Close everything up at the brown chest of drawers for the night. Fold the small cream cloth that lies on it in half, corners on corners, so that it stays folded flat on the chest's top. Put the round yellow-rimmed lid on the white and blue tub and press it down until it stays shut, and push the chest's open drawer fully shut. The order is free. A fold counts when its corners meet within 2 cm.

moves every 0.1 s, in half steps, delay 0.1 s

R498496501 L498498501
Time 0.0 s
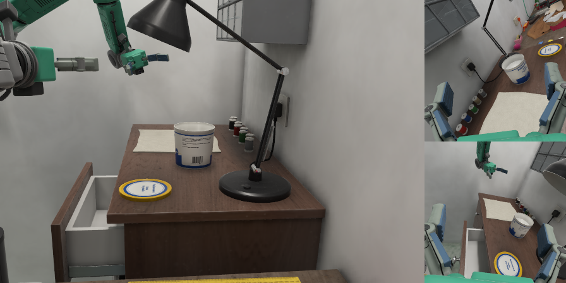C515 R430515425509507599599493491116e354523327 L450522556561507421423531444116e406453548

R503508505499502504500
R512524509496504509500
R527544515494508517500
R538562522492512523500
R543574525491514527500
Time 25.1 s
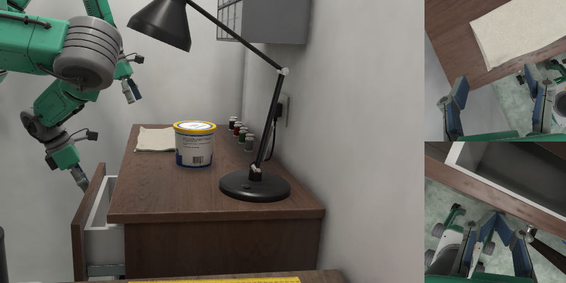C515 R422599484543589517537500407000e445509418 L433554580542591496492500400080e382427567

R572496508509502480500
R558494506506502483500
R546494505
R540492504
R536492505
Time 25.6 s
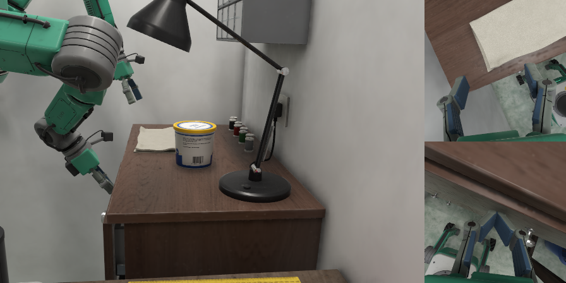C515 R436599486554582521536500407000e446509416 L433554580542591496492499400080e382427567

R534492504
R534492504
R530492503
R524492502501500496500
hold
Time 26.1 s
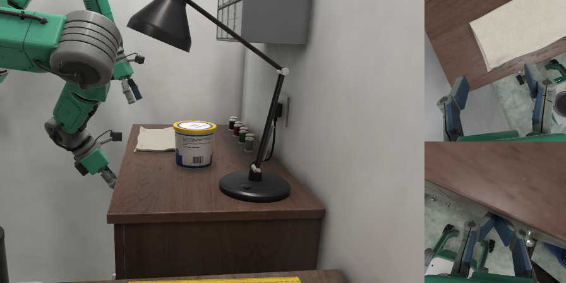C515 R441599487553582521536500407000e446507414 L433554580542591496492500400080e382427567

hold
R504488501500502498500
R484482498500502500514
R454464495499500506500
R430448491496500509540
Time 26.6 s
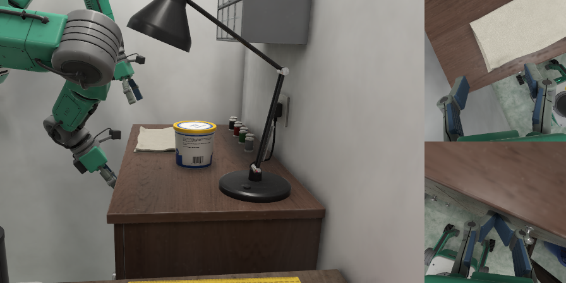C515 R439597486553583520536500407000e446506415 L434555581541591496492499400080e382427567

R438430491495500511540
R458422494495500511540
R474432496496500509531
R484452496498500508500
R490474498499500504500
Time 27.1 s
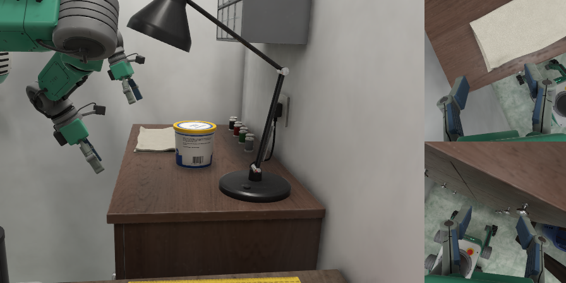C515 R427581485545588517536500407070e446496414 L433554581542591496492499400080e382427567

hold
hold
hold
R499498498
hold
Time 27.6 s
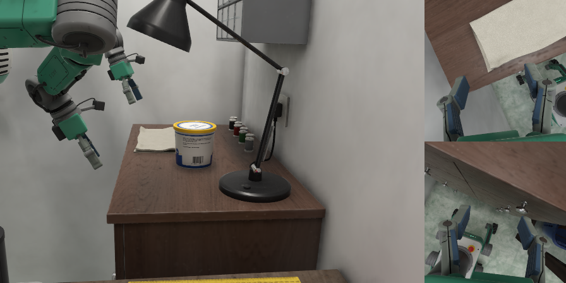C515 R426579485544588517536500407070e446493414 L433554580541591496492499400080e381427566

hold
hold
hold
hold
hold
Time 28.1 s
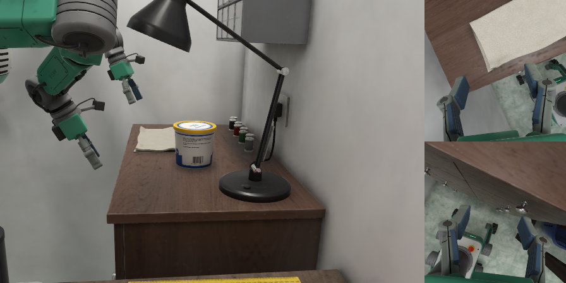C515 R426579485544588517536500407070e446493414 L433554580542591496492499400080e381427566

done
